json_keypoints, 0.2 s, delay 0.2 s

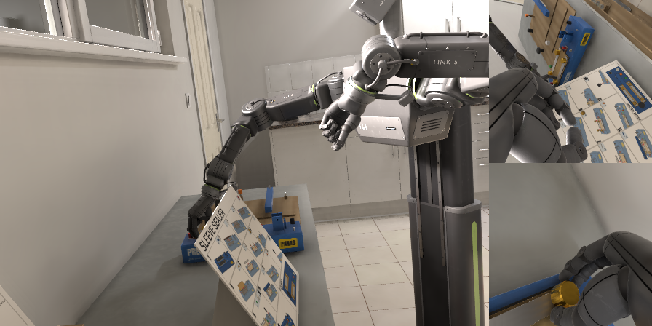R 602 -262 83, -1 -1 -100, 99 13 -1, 24, tips 10 21 105, 20 57 105, 5 57 105, -8 33 51, -18 33 46. L 471 268 368, 57 -2 -82, 34 92 21, 0, tips 15 -31 91, 16 -48 92, 6 -37 62, -8 -34 56, -18 -33 50. Base. Camera 1010 1031 535, -40 -90 -18, -90 42 -13
{"right": {"points": [603.3, -261.6, 203.1, 580.0, -265.2, 83.4, 623.4, -259.4, 82.8], "thumb": [10.3, 20.6, 104.6], "index": [19.9, 57.5, 105.3], "middle": [5.2, 56.6, 104.9], "ring": [-8.2, 33.4, 50.8], "little": [-18.0, 33.0, 45.8]}, "left": {"points": [402.2, 271.1, 466.2, 474.1, 277.5, 369.8, 467.3, 259.1, 365.7], "thumb": [14.8, -31.0, 90.6], "index": [16.0, -47.6, 92.0], "middle": [5.6, -36.8, 62.4], "ring": [-8.5, -34.0, 55.5], "little": [-18.3, -33.2, 50.2]}, "base": [0.0, 0.0, 0.000]}

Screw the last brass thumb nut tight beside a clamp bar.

{"right": {"points": [604.7, -262.7, 205.2, 589.8, -277.9, 85.3, 619.5, -249.2, 85.1], "thumb": [13.1, 24.6, 104.6], "index": [19.9, 55.1, 105.3], "middle": [5.1, 54.8, 104.7], "ring": [-8.2, 33.4, 55.8], "little": [-18.0, 33.0, 49.8]}, "left": {"points": [402.5, 271.7, 465.9, 474.5, 278.2, 369.5, 467.8, 259.8, 365.4], "thumb": [14.8, -31.1, 90.7], "index": [16.0, -47.7, 92.1], "middle": [5.5, -36.8, 62.5], "ring": [-8.5, -34.0, 55.6], "little": [-18.2, -33.2, 50.2]}, "base": [0.0, 0.1, 0.000]}
